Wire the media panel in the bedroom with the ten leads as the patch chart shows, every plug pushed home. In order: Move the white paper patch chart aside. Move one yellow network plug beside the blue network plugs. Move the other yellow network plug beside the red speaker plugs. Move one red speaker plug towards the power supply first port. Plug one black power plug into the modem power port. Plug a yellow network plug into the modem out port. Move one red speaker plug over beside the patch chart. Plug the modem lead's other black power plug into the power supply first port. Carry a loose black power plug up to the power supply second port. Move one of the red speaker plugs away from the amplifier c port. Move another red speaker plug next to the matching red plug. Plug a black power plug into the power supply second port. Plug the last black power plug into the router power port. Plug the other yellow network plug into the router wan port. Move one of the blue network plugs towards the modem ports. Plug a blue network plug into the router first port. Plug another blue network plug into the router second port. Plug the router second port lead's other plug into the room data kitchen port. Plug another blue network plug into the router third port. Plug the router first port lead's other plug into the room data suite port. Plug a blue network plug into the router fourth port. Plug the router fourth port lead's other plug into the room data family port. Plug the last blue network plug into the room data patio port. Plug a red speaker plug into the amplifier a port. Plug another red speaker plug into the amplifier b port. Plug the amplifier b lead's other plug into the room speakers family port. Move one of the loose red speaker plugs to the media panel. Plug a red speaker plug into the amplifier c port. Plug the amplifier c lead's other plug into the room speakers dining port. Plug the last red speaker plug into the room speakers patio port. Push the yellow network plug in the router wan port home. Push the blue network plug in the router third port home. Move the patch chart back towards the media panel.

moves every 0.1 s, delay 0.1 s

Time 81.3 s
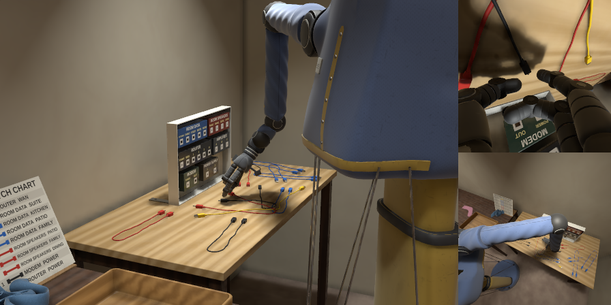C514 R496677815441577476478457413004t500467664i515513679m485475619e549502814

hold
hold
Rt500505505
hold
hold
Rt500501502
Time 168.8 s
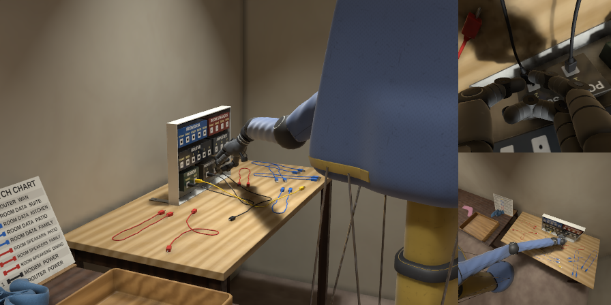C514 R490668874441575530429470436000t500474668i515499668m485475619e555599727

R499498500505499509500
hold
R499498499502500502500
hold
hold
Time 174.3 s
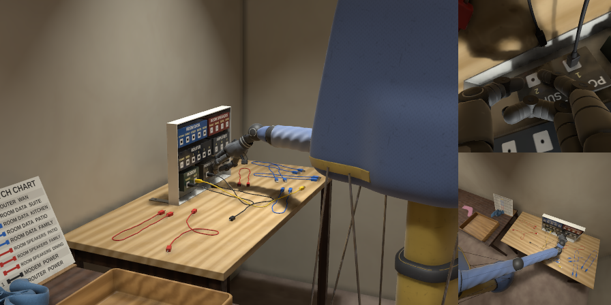C514 R489667876434568532433466434000t500471670i515513677m485475619e590611741

Ri500512505e516487519
Ri500511505e515486519
R495498501e514484519
Ri500512506e513484519
Re512484518
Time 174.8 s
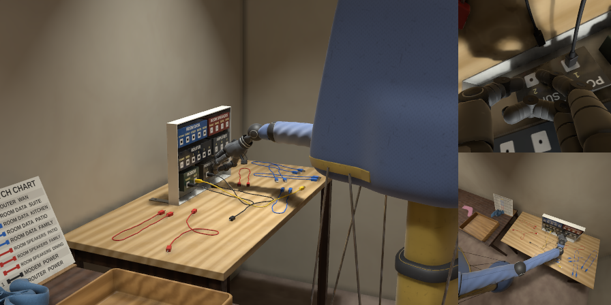C514 R488667875434568532433466434000t500471670i515511677m485475619e600607749

R495498502i500514506e510483517
R495498502501501501500i500516506e509482517
R495498502i500518506e508482517
R497497501i500519506e509484516
R507497497i500521506e519494510
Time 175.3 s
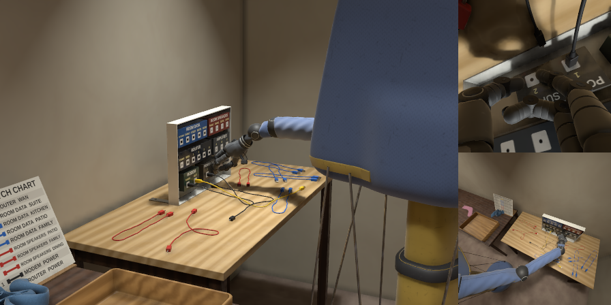C514 R489667875434568533433467434000t500471670i515512678m485475619e608602755

R520495490i500521506
R536492481i500515503
R548487476i500493497
R554484474i500484495
R552484471i500484495
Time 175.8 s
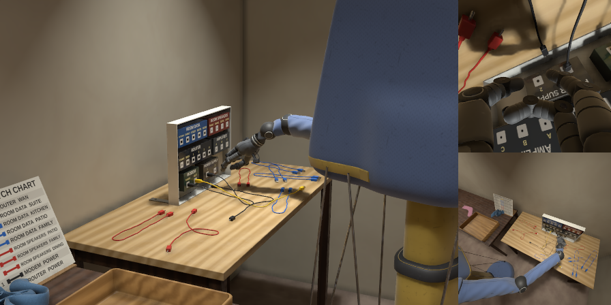C514 R507662866434567533432467434005t500471670i515523681m485475619e633612750

R546484466
R539484460i500495499e547515480
R531483454
R524483449
R519482446
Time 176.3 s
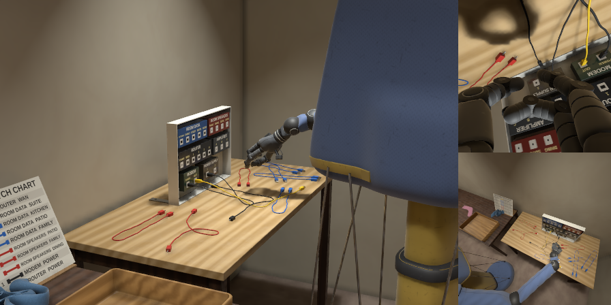C514 R525655848434567533433466434000t500471670i515513678m485475619e655619741

R517483447e531510477
R513486453
R510490462
R507493473
R505495482
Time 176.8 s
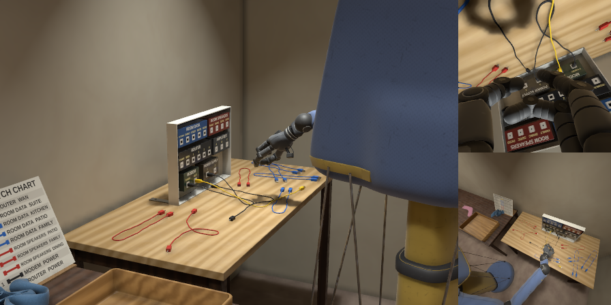C514 R533647823434567533433466434000t500471670i515513678m485475619e673625729

R502497491
hold
hold
hold
hold
hold
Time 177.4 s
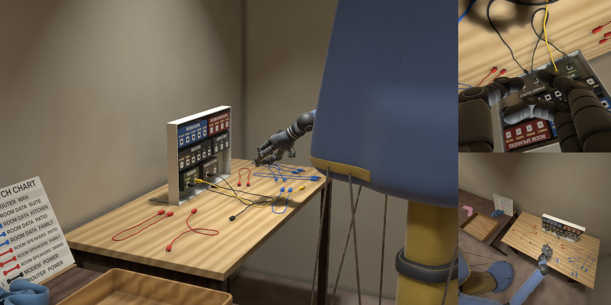C514 R533647821434567532433466434000t500471670i515513678m485475619e674625728

R499500498
hold
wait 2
R499499499e504496505
Re512487512
Re519479518
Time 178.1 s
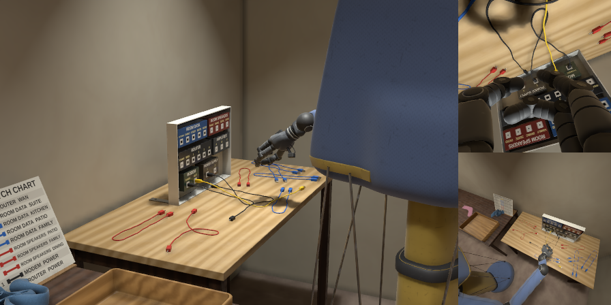C514 R533647821433567532433466434000t500471670i515513678m485475619e676623730

Re522475520
R500499498500500501500e521474520
Re521471522
Re519470522
Re515473519
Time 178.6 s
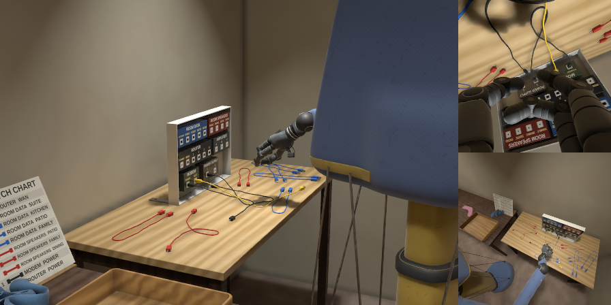C514 R533646821434567533433466434000t500471670i515513678m485475619e684612738

R500499498e514472519
Re512472519
R499500498e510473518
Re509473517
Re508473517
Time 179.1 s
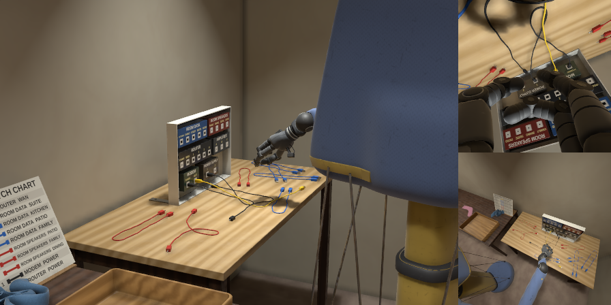C514 R533647821434567533433466434000t500471670i515513678m485475619e691598748

Re507473516
R500499498e506474515
Re504475514
Re503476514
Re503476514
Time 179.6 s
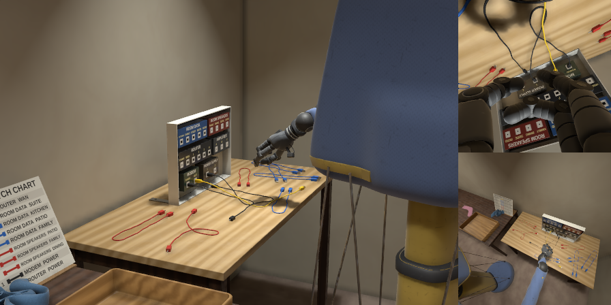C514 R533647821433567533433466434000t500471670i515512678m485475619e694585756

Re502477513
Re501477512
R499499498e500479511
Re499480510
Re499481510
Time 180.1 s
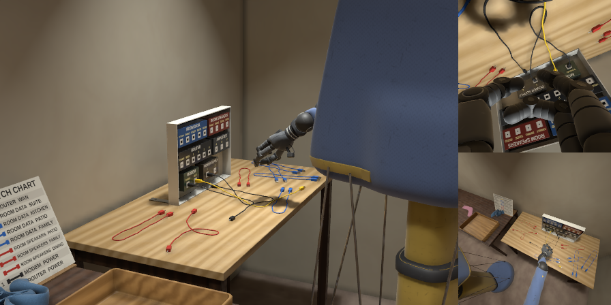C514 R533647821433567533433466434000t500471670i515512678m485475619e694573762

Re499480510
R500500498e498482509
Re497481509
R500500498e497481509
Re497483508
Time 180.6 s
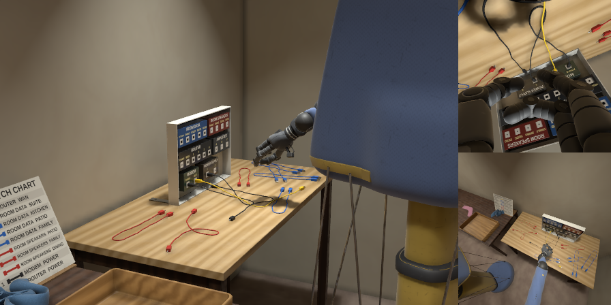C514 R533647821434567533433465435000t500471670i515512678m485475619e694564767

Re497485507
R499499498e497485507
Re496485507
Re496484507
R500500498500499500500e497485506
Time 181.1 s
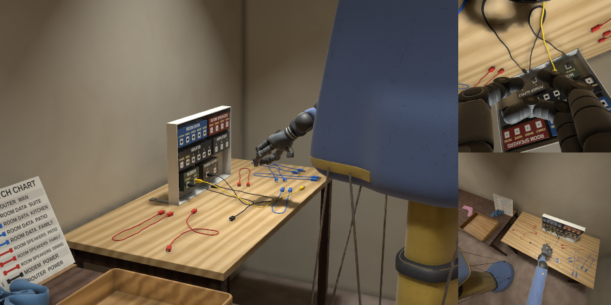C514 R533647821433567533433465435000t500471670i515512678m485475619e692556771

R500500498e496486506
Re496485506
Re495486506
R500499499e494486506
Re495487505
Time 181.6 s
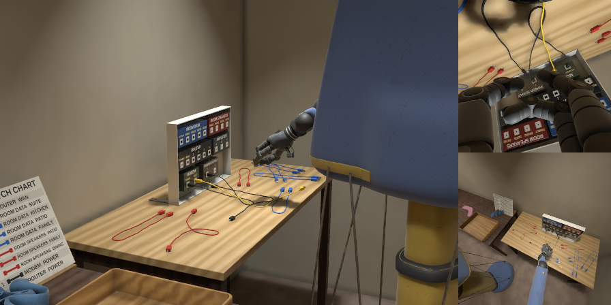C514 R533647821433567532433465434000t500471670i515513678m485475619e690548774

Re495486505
Re495487505
Re495487505
Re494487505
Re494486505
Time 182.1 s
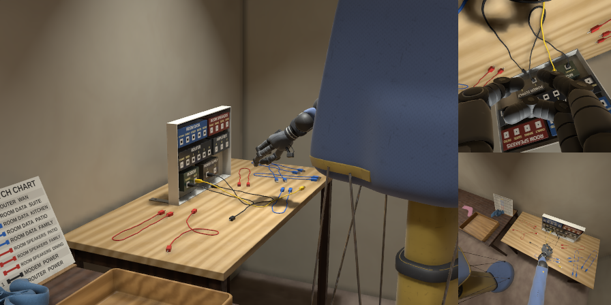C514 R533647821433567532433465434000t500471670i515512678m485475619e686539777

Re493487505
Re493486505
Re492486505
Re491486505
Re491486505
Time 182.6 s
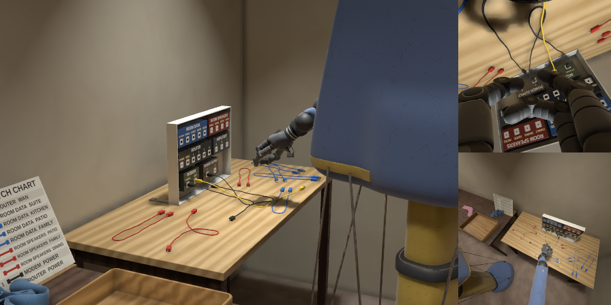C514 R533647821433567532433465434000t500471670i515513678m485475619e684534779

Re491485505
Re489486505
R500499499501500499500e489484505
Re491487504
hold
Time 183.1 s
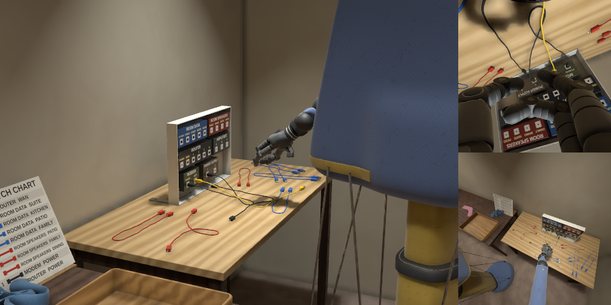C514 R533647821433567533433465434000t500471670i515512678m485475619e679526782

hold
hold
R502485498e512501496
R503468497
R505450497
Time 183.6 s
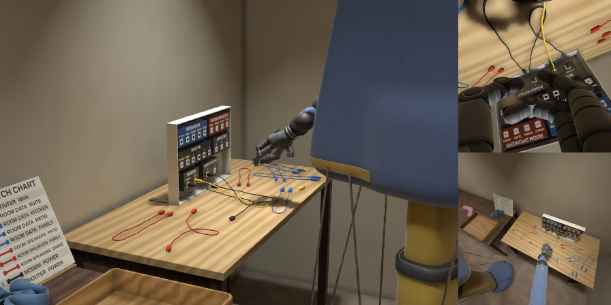C514 R533643821434567533433466434000t500471670i515512678m485475619e682524781

R505439496
R505433496e526479490
R506433496e524479490
R506434497e522482491
R506434497e520483490
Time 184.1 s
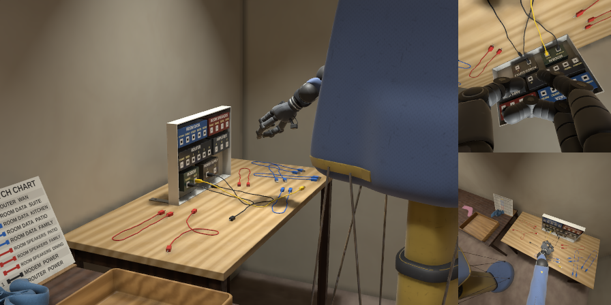C514 R536614819433567533433466434000t500471670i515512678m485475619e693515777

R505432496
R505435496
R505444497
R504455497
R502468498
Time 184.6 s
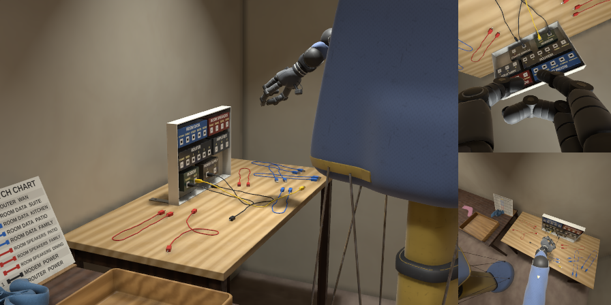C514 R539581818433567533433465434000t500471670i515512678m485475619e702509772

R500479498
R500490498
hold
hold
hold
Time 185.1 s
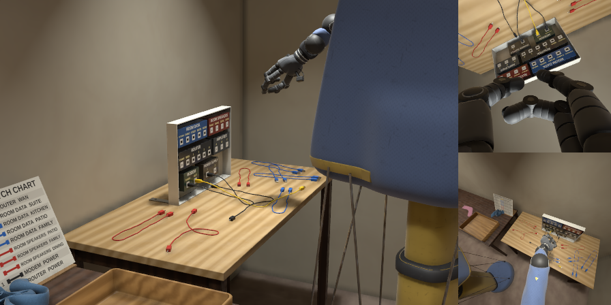C514 R540572818433567533433465434000t500471670i515512678m485475619e703507772

hold
B500498502
B499495505
B499492509
B499490511
B498487513
B498484516
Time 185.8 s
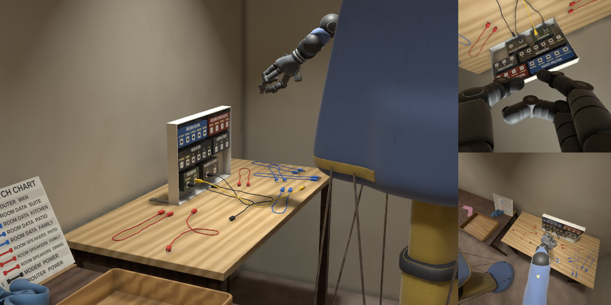C514 R537572818433567531435465433000t500471670i515512678m485475619e701507777

B498482519
B497480522
B497477524
B497474526
B497472529
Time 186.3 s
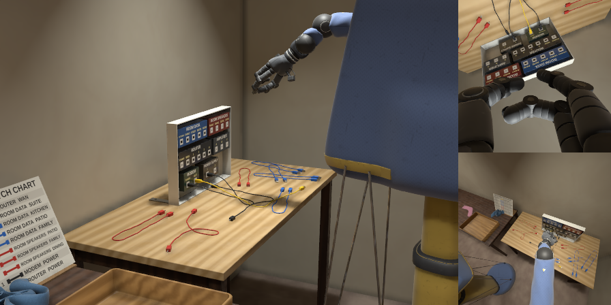C514 R529572819431567526439466428000t500471670i515512678m485475619e696507788

B496470531
B496468533
B496466535
B496465537
B496463539
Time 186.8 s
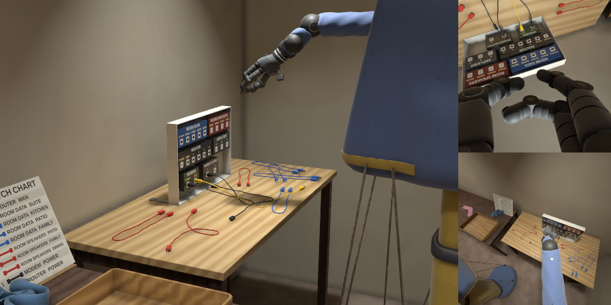C514 R516572819428567518448466422000t500471670i515512678m485475619e685507808

B496461541
B495459542
B495458544
B495457545
B495456546
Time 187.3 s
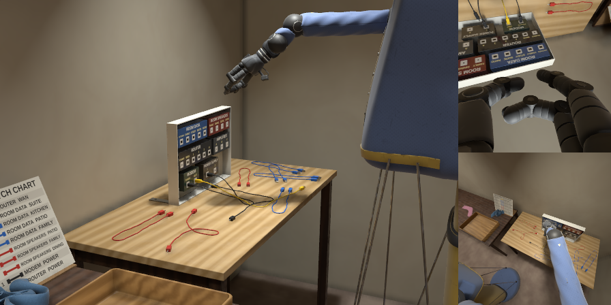C514 R497572816426567506462465414000t500471670i515512678m485475619e664507835

B495455547
B496454547
B496454548
B495453549
B495453549
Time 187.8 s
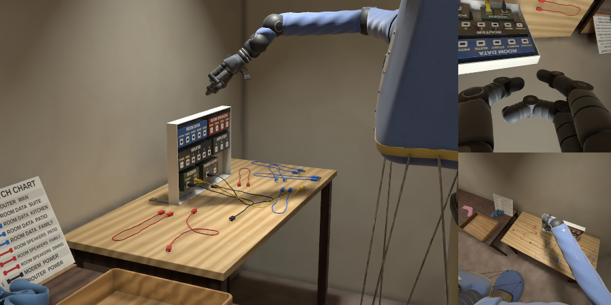C514 R480572811426567494476465409000t500471670i515512678m485475619e644507853

B495453549
B495453549
B495453549
B495453548
B495454548
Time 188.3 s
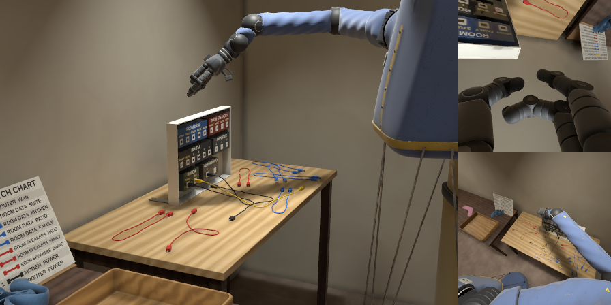C514 R460572800429567480494466406000t500471670i515512678m485475619e609507876

B495455548
B495455546
B496456545
B496457544
B495459543
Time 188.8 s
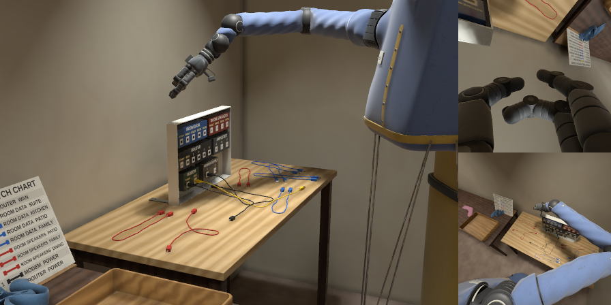C514 R446572789433567469508466407000t500471670i515512678m485475619e585507886

B495460542
B496462540
B496463538
B496465537
B496467535
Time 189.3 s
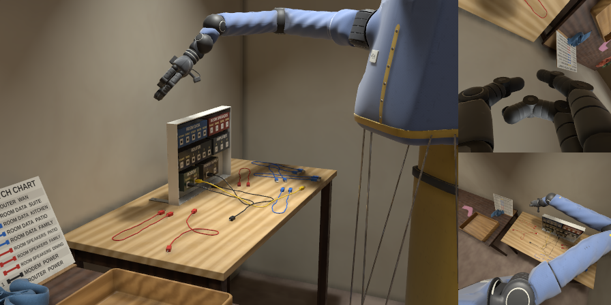C514 R434572775439567459524466409000t500471670i515512678m485475619e552507894

B496469532
B497471530
B497473528
B497475526
B497478523
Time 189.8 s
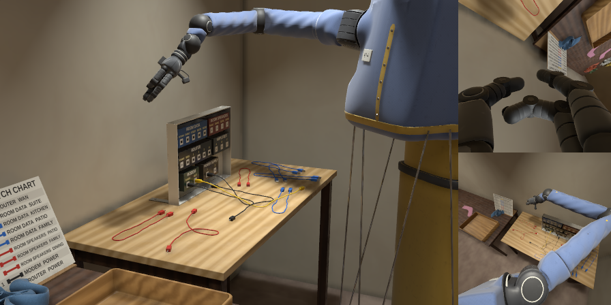C514 R426572765444567452534466412000t500471670i515512678m485475619e532507896

B498480520
B498483518
B498486516
B498488513
B499490510
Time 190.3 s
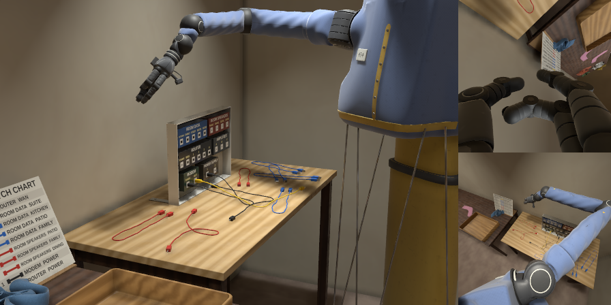C514 R423572758447567448539465415000t500471670i515512678m485475619e521507896

B499493507
hold
hold
hold
hold
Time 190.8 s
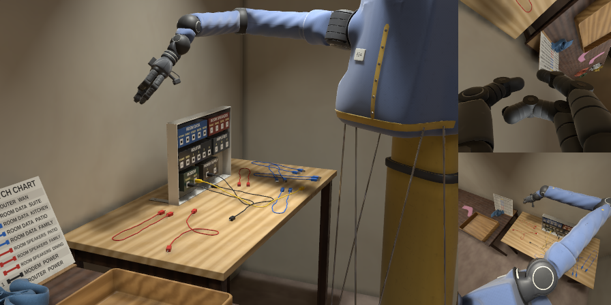C514 R421572756448567447541465416000t500471670i515512678m485475619e517507896

hold
hold
hold
hold
hold
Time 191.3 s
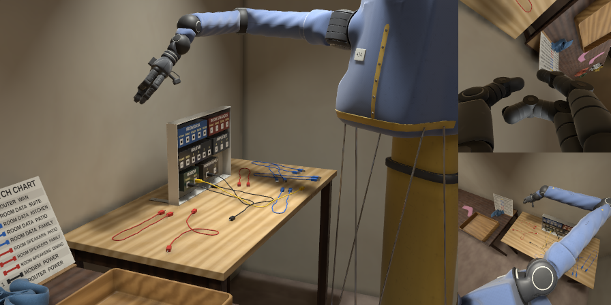C514 R421572756448567447541465416000t500471670i515512678m485475619e517507896

R514507501500499500500
R528515504500498499500
R542524509500497499500
R550528513500496499500
R553531519500496499500
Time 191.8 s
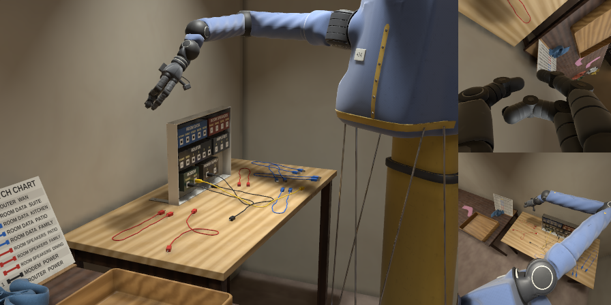C514 R434579759450568446543465417000t500471670i515512678m485475619e522510900

R552532523500496498500
R550532528499497498500
R547532531499497498500
R545531534500497498500e555514529
R544531535500497498500
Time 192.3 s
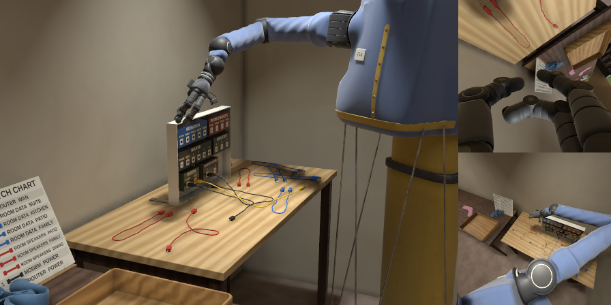C514 R460596773455569443547464419000t500471670i515512678m485475619e544518915

R543532536499497498500
R542534538500497498500
R539533540500497498500e561508520
R537533541500497498500e561507517
R535533543500497498500e560505514
